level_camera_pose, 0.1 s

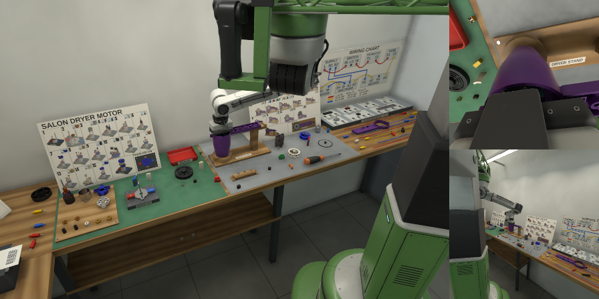R -35 709 1118, 0 100 0, 92 0 39, 12. Base. Camera 793, -2 55 84, 100 3 0
R491677530500600500592500539012 B500500500

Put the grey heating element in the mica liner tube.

R491676530500600500592500539010
